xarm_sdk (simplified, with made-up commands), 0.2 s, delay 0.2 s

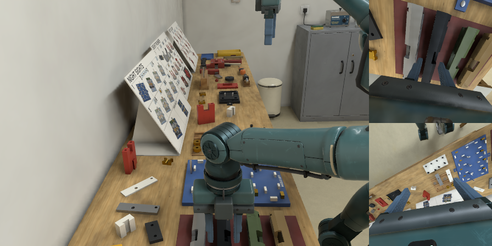R 399 -119 342, 0 0 -100, 0 100 0, 110. L 430 412 42, 0 0 -100, -97 -24 0, 41. Base. Camera 323 894 510, 31 -86 -41, -95 -32 -6
right.set_servo_cartesian([398.8, -119.2, 341.8, 180.0, 0.0, -180.0])
right.set_gripper_position(850)
left.set_servo_cartesian([430.3, 412.5, 42.1, -179.9, -0.1, -76.3])
left.set_gripper_position(314)
base.move(0.0, 0.0, 0.0)

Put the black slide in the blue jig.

left.set_servo_cartesian([429.8, 412.6, 13.4, -180.0, -0.1, -76.2])
base.move(-0.3, 0.0, 0.0)
